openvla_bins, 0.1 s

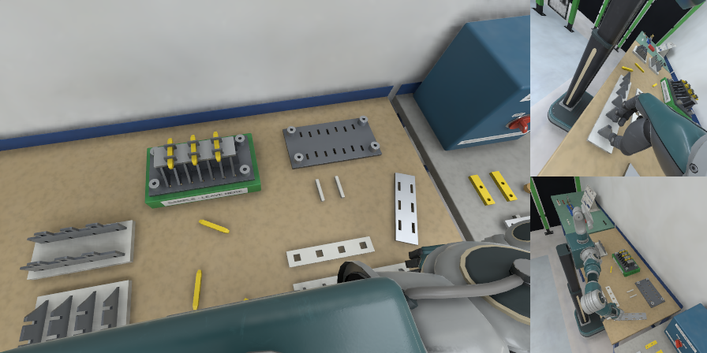R 346 232 560, -6 44 89, -98 13 -14, 20, tips 15 29 124, 23 64 125, 6 64 125, -10 40 66, -21 39 60. Base. Head -10 64. Camera 676, 0 -44 -90

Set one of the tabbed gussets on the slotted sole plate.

128 131 134 128 128 128 41 128 128 128 128 128 128 128 128 128 127 128 128 128 128 128 128 128 128 128 128
